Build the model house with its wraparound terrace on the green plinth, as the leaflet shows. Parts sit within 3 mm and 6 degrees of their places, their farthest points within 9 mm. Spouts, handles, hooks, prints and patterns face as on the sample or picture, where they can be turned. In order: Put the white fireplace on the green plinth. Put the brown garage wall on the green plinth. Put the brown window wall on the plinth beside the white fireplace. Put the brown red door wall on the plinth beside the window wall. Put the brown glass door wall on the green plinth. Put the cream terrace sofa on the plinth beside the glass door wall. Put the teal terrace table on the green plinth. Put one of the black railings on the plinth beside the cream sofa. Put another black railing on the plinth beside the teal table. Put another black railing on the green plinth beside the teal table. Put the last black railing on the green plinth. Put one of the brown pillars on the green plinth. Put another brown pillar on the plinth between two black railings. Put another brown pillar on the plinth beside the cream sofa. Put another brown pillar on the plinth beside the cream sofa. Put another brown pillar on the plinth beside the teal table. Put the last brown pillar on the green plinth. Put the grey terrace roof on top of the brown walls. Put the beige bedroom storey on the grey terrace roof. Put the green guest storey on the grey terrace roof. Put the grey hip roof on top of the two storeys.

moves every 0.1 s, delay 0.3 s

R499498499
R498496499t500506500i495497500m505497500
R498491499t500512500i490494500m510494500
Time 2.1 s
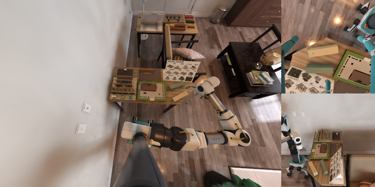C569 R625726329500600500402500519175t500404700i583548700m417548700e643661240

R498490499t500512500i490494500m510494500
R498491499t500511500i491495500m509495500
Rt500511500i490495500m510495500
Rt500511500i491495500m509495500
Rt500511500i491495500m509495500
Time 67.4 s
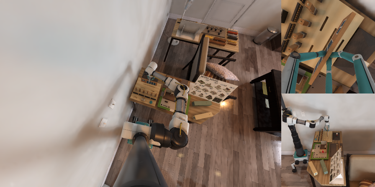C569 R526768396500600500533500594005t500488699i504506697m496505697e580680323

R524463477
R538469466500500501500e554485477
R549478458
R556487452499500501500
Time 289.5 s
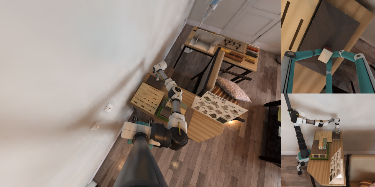C569 R555784412500600501550499587013t500477699i506506696m495506696e570690322

hold
hold
R499487498
R499474497
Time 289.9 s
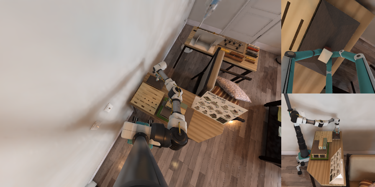C569 R555784412500600501550499587013t500477699i506506696m495506696e571691322

R501455494t500530489
R504441489500500501500
R508433481e547479490
R513430473
R518435463
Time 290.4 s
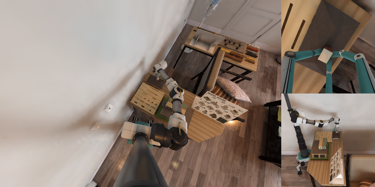C569 R556774410500600501550499587013t500477699i506506696m495506696e578688321

R522442455t500531488i498479494m502478495
R526451447
R529459442
R531469437e556493455
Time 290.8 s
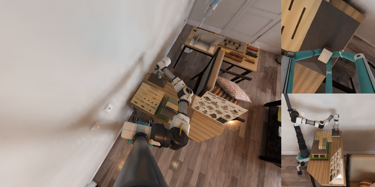C569 R560756403499600501550499587013t500477699i506506696m495506696e596683314

R532476435e554493451
R533481433498500501500
R533484432
R534484432
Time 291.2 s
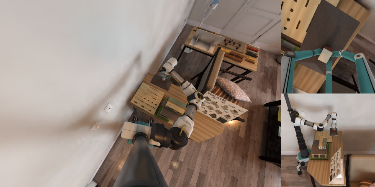C569 R569744386500600502550499587013t500477698i506506696m495506696e613680301

R534485432
R534485432
R533485432t500533488m501478495
R533486433499501501500
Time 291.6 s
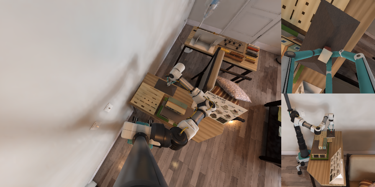C569 R579739366499600501550500587013t500477698i506505696m495506696e628678284

R532487434
R532491435
R531495437
R529502441
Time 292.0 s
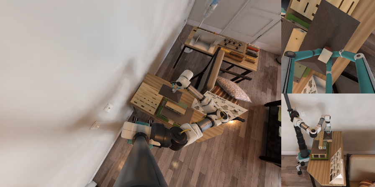C569 R590735346498600501550500587013t500477699i506506696m495506696e638672264

R526510446t500532487i498480495m500479495
R519517459
R512522472
R505518485
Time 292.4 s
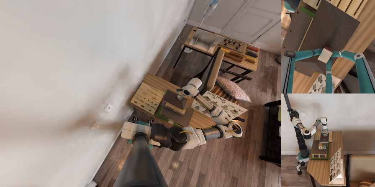C569 R600734327498600501550501586013t500477699i506506696m495506696e643664243

hold
R500503498
hold
hold
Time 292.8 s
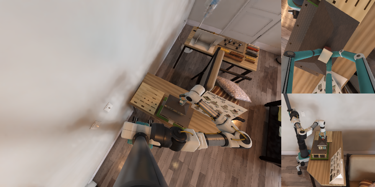C569 R604741319498600500550501586013t500477698i507506696m495506696e643661235

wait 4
R498499500
hold
hold
R498498500
hold
hold
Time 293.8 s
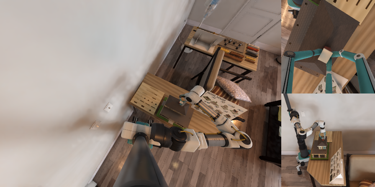C569 R604741319498600500550501586013t500477698i507506696m495506696e643661235

hold
R499499500501500500500
R500501500501500499500
R500503500
R499504500
R499505500
R499505500
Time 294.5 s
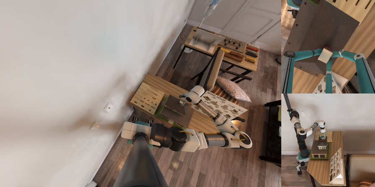C569 R604742319498600501550500586013t500477698i507506696m495506696e643661235

R498505499
R498504499
R498504499t500533487i497480494
R498504499
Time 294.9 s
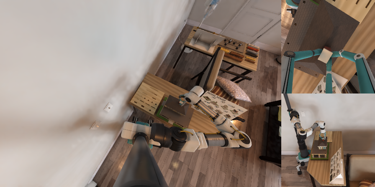C569 R605744319499600501550500586013t500477698i507506696m495506696e643661236

R498504499
R498504499
hold
hold
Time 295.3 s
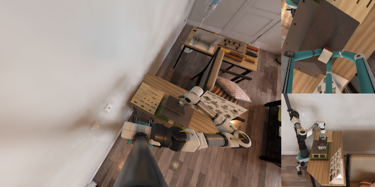C569 R605745319499600501550500586014t500477698i506506696m495506696e643662236

hold
R498502499
R498501499
R499501499
R500501500
R501501500
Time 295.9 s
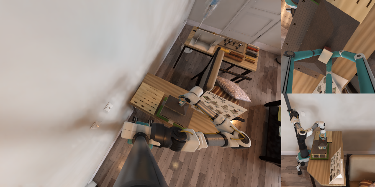C569 R605745320498600501550500586014t500477698i506506695m495506695e643662236

hold
R501501500
hold
R500501500
R499501499
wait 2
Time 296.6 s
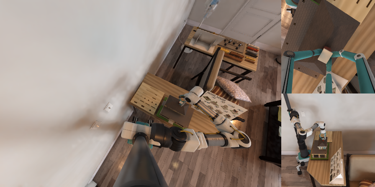C569 R605745320498600501550500586014t500477698i506506695m495506695e643662236

R498500499
R498499499t500525491i494491497m505490497
Rt500509498i499495499m500495499
R499499500t500499500i501500500m499500500
Rt500498500
Rt500498500i502500500m498500500
Rt500499500i503500500m497500500
Rt500495500i509504501m491503501
Rt500490501i516507503m484507503
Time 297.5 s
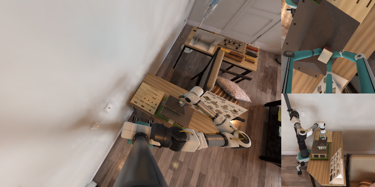C569 R605745320498600501550500586017t500474698i507507695m494507696e643662236

Ri515507503m485507503
Rt500497501i510504502m490505502
Rt500502501m495502501
Rt500504501i502501501
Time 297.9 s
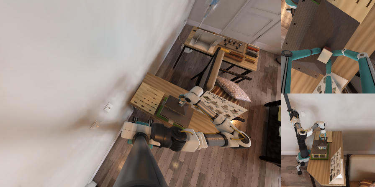C569 R605745320498600501550500586041t500466699i520513698m481512698e643662236

Rt500503500m498500500
Rm499500500
hold
hold
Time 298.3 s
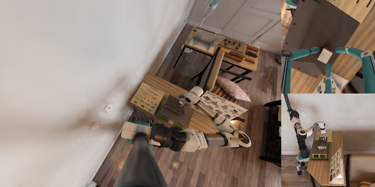C569 R605745320498600501550500586050t500468700i527516699m474515699e643662236

R498492499t500495500i505502500m495503500
R498485498
R498472498
R498462498i501501500
R498454499
R498452499
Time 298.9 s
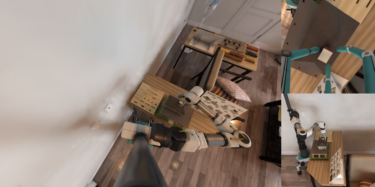C569 R605743319499600501550500586059t500464699i531517700m469518699e643661235

R498456499
R498464499
R499476499
hold
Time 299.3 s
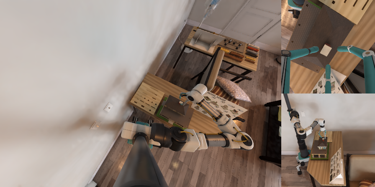C569 R605730319499600501550500586060t500464699i531518700m469518699e643658235

hold
hold
hold
R498499499
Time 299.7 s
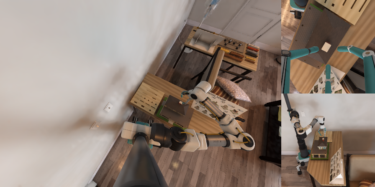C569 R605723319498600501550500586060t500464699i531518700m469518699e643657235

hold
hold
hold
hold
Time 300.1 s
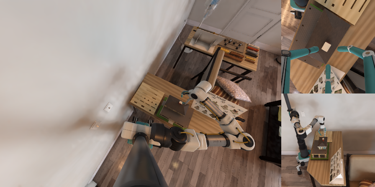C569 R605723319498600501550500586060t500464699i531518700m469518699e643658236

hold
hold
hold
hold
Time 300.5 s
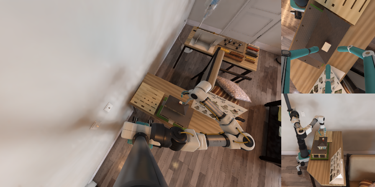C569 R605723319498600501550500586060t500464699i531518700m469518699e643658236

done
